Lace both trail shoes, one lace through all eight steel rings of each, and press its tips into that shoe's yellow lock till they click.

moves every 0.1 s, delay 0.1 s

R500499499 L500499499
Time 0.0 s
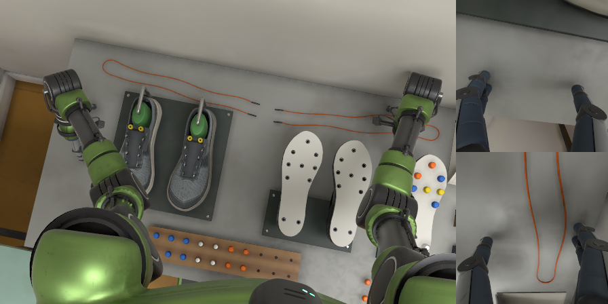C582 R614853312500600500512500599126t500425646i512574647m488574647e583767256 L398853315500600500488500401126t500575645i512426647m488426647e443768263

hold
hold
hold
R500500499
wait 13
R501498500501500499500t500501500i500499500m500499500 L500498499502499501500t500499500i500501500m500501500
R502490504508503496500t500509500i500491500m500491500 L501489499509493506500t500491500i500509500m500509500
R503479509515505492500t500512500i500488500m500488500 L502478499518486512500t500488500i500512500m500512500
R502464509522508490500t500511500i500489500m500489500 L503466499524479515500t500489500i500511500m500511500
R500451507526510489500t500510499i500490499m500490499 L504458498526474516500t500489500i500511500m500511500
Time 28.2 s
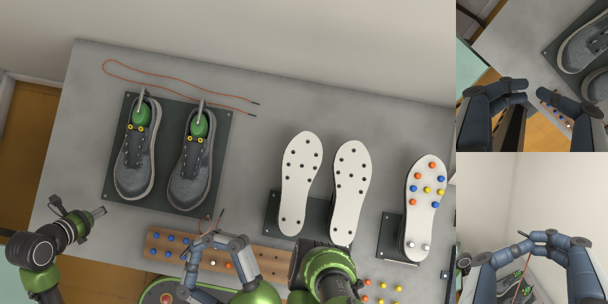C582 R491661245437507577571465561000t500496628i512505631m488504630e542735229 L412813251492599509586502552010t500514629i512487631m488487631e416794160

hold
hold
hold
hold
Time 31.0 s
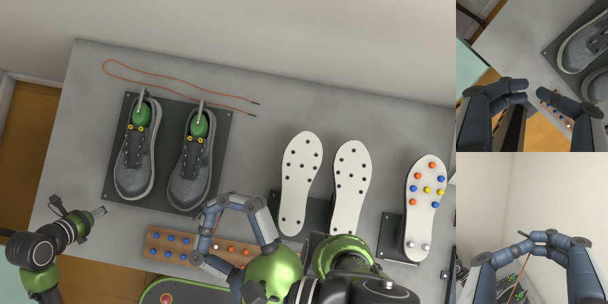C582 R497646261436508577570465562000t500496628i512505631m488504630e547722233 L412813251492599510586502552010t500514629i512487631m488487631e416794160

R522466544
R524469546
R525473547
R525478547
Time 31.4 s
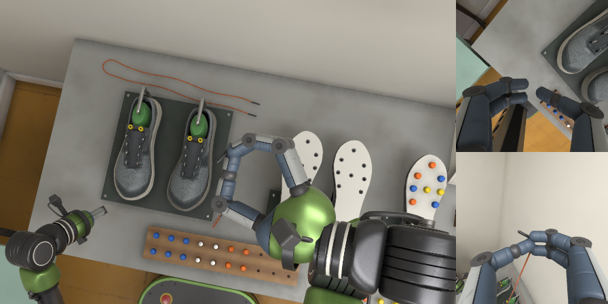C582 R505636277436508577570465562000t500496628i512505631m488504630e550710234 L412813251492599510586502552010t500514629i512487631m488487631e416794160

R525482546
R524486545
R523488542
R521491539
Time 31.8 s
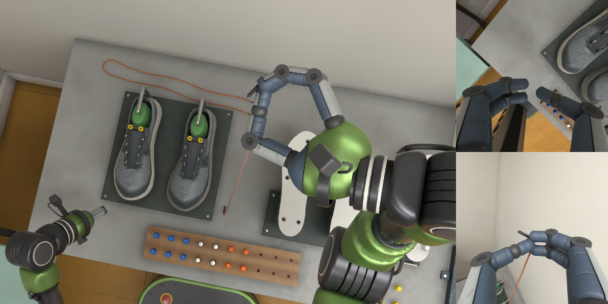C582 R513630293436507577570465562000t500496628i512505631m488504630e552701234 L412813251492599510586502552010t500514629i512487631m488487631e416794160

R520492534
R517493528
R513494522
R509494515
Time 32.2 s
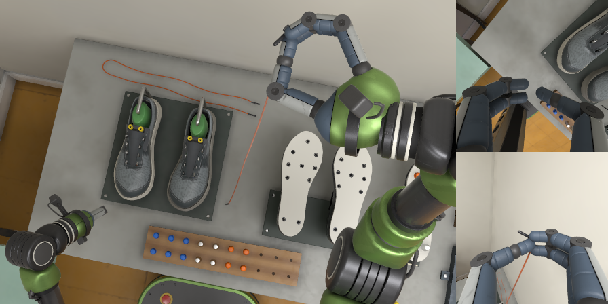C582 R519628305436507577570465562000t500496628i512505631m488504630e554693233 L412813251492599509586502552010t500514629i512487631m488487631e416794160

R506494508
R502493499
R498493492
R494493484
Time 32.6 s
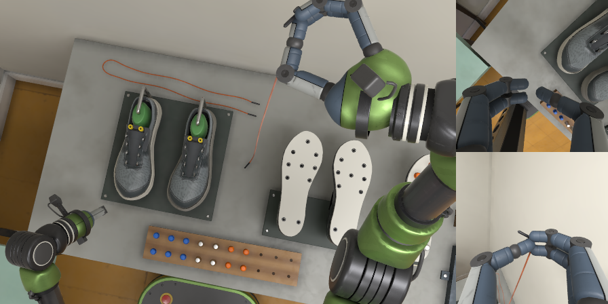C582 R521626306437507577571465561000t500496628i512505631m488504630e554690233 L412813251492599509586502552010t500514629i512487631m488487631e416794160

R490494479
R487495473
R485495469
R483496464
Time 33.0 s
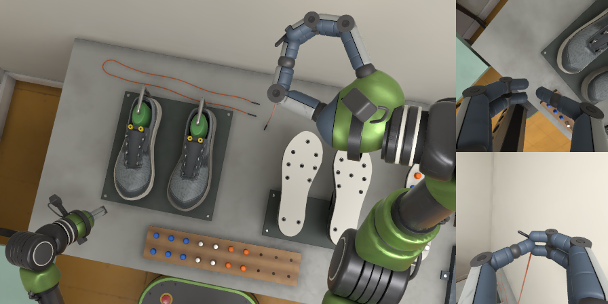C582 R517625298437507577571465561000t500496628i512505631m488504630e554693233 L412813251492599509586502552010t500514629i512487631m488487631e416794160

R482498461
R481500459
R480502457
R479505456
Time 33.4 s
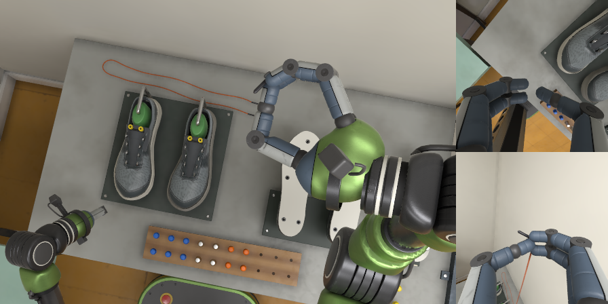C582 R511624285437507578571465561000t500496628i512505631m488504630e553698234 L412813251492599509586502552010t500514629i512487631m488487631e416794160

R479507456
R479510456
R480512457
R481516459
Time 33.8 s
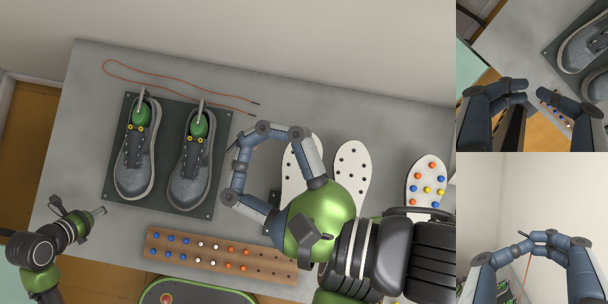C582 R504628270437507577571465561000t500496628i512505631m488504630e551703234 L412813251492599509586502552010t500514629i512487631m488487631e416794160

R483520461
R484524464
R485526467
R487528471
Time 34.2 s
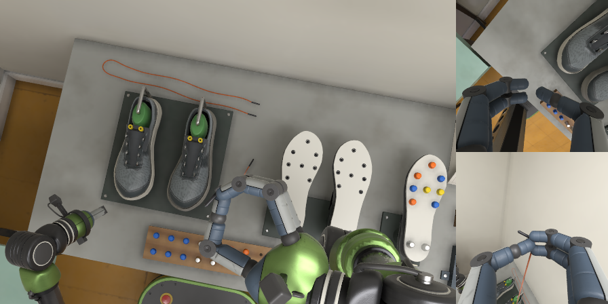C582 R499635258437507577571465561000t500496628i512505631m488504630e549710234 L412813251492599509586502552010t500514629i512487631m488487631e416794160

R489529474
R491528477
R492527480
R494524483
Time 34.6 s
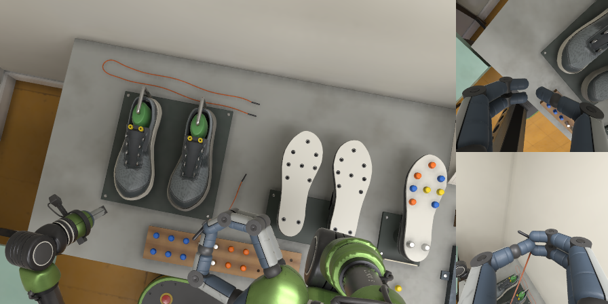C582 R496645250437507577571465561000t500496628i512505631m488504630e548719233 L412813251492599509586502552010t500514629i512487631m488487631e416794160

R495521486
R497515490
R498511493
hold
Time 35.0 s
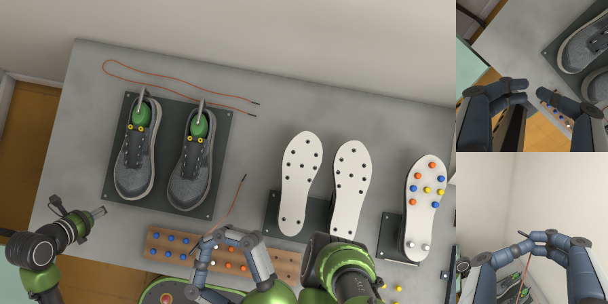C582 R494651246437507577571465561000t500496628i512505631m488504630e547725232 L412813251492599509586502552010t500514629i512487631m488487631e416794160

hold
hold
hold
hold
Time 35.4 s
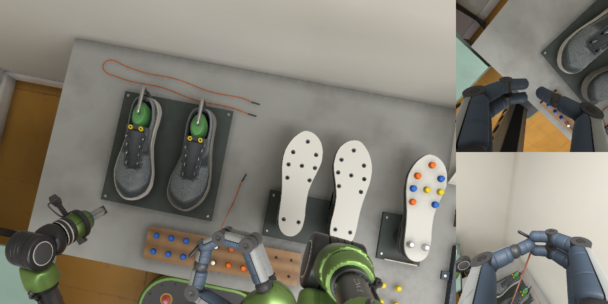C582 R494652246437507577571465561000t500496628i512505631m488504630e547726232 L412813251492599509586502552010t500514629i512487631m488487631e416794160

hold
hold
hold
hold
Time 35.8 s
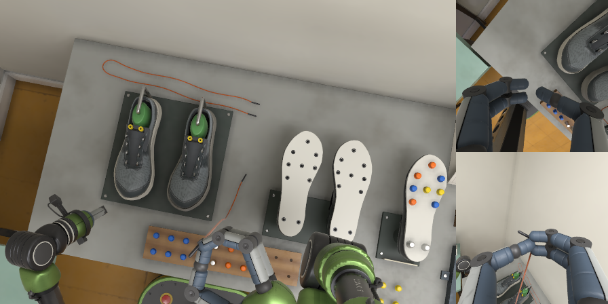C582 R494652246437507577571465561000t500496628i512505631m488504630e547726232 L412813251492599509586502552010t500514629i512487631m488487631e416794160

hold
hold
hold
hold
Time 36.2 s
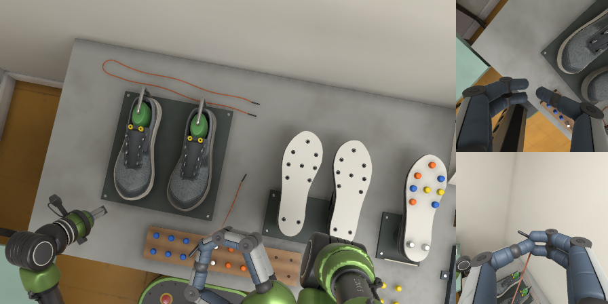C582 R494652246437507577571465561000t500496628i512505631m488504630e547726232 L412813251492599509586502552010t500514629i512487631m488487631e416794160

hold
hold
hold
hold
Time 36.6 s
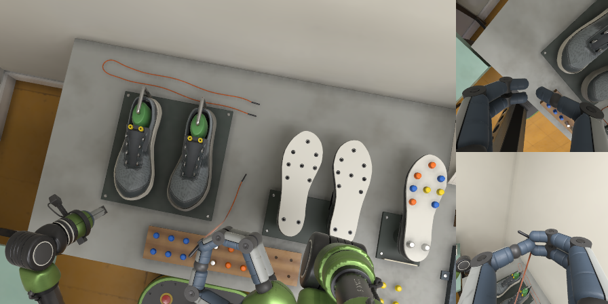C582 R494652246437507577571465561000t500496628i512505631m488504630e547726232 L412813251492599509586502552010t500514629i512487631m488487631e416794160

hold
hold
hold
hold
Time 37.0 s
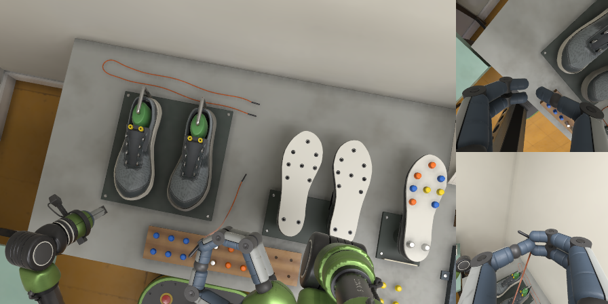C582 R494652246437507577571465561000t500496628i512505631m488504630e547726232 L412813251492599509586502552010t500514629i512487631m488487631e416794160

hold
hold
hold
hold
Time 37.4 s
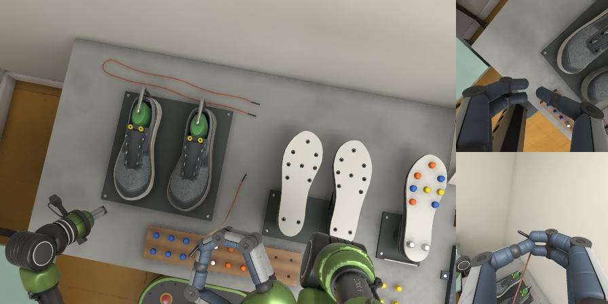C582 R494652246437507577571465561000t500496628i512505631m488504630e547726232 L412813251492599509586502552010t500514629i512487631m488487631e416794160

hold
hold
hold
hold
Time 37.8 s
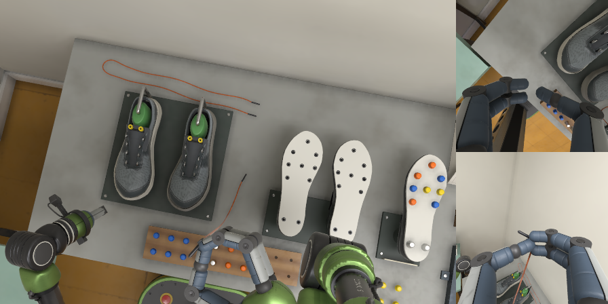C582 R494652246437507577571465561000t500496628i512505631m488504630e547726232 L412813251492599509586502552010t500514629i512487631m488487631e416794160

hold
hold
hold
hold
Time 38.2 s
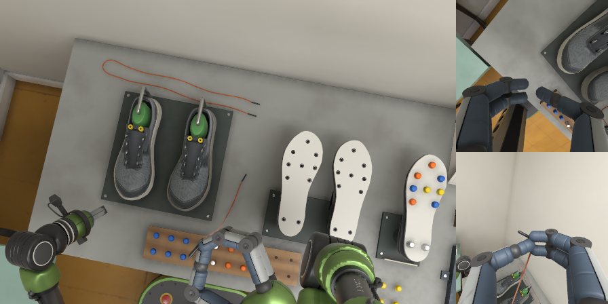C582 R494652246437507577571465561000t500496628i512505631m488504630e547726232 L412813251492599509586502552010t500514629i512487631m488487631e416794160

hold
hold
hold
hold
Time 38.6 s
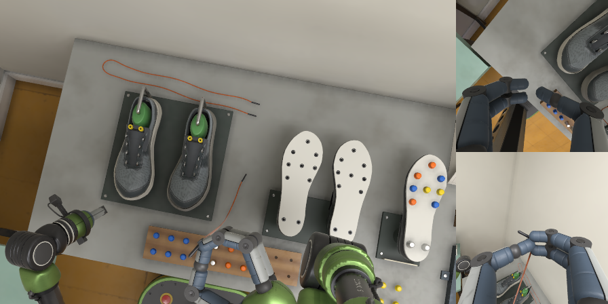C582 R494652246437507577571465561000t500496628i512505631m488504630e547726232 L412813251492599509586502552010t500514629i512487631m488487631e416794160

hold
hold
hold
hold
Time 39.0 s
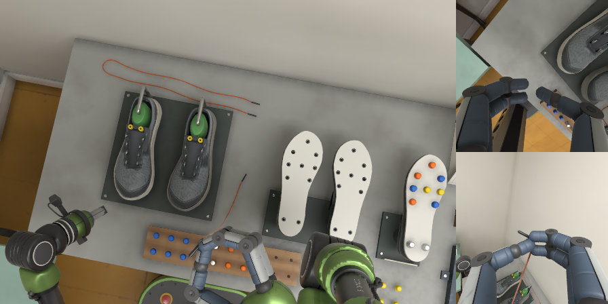C582 R494652246437507577571465561000t500496628i512505631m488504630e547726232 L412813251492599509586502552010t500514629i512487631m488487631e416794160

hold
hold
hold
hold
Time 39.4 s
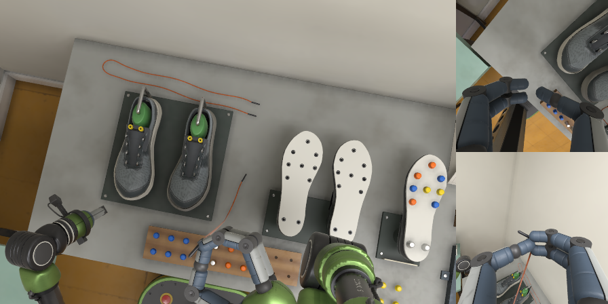C582 R494652246437507577571465561000t500496628i512505631m488504630e547726232 L412813251492599509586502552010t500514629i512487631m488487631e416794160

hold
hold
hold
hold
